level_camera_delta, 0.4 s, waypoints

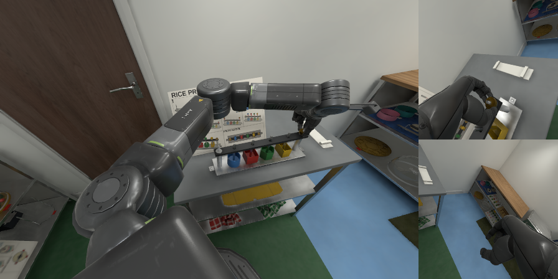R 568 197 -89, 0 100 1, 77 0 64, 12, tips 14 28 125, 15 66 126, 6 43 74, -10 41 66, -22 39 60. L 346 395 422, -1 100 0, -34 0 -94, 19, tips 19 -30 124, 23 -66 124, 5 -62 124, -10 -41 57, -21 -41 52. Base. Head 50 41. Camera 519, -6 70 71, 100 8 0

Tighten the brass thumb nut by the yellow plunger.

R500500500499500501501t500500500i500500500m500500500r500500500l501500499 L500500500500595499484t497465484i498517494m501512495r500499499l500500500 B500500500 E495500
